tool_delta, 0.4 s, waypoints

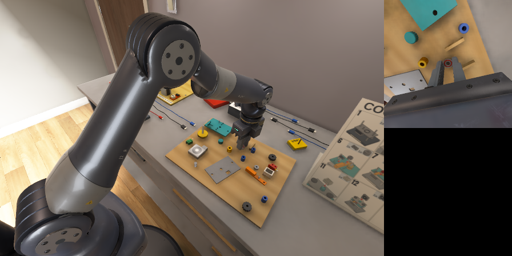R 192 494 454, 0 100 0, 83 0 56, 21. Base. Camera 522, 0 67 74, 100 0 0

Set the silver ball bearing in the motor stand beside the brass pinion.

R508494438500500500479 B500500500
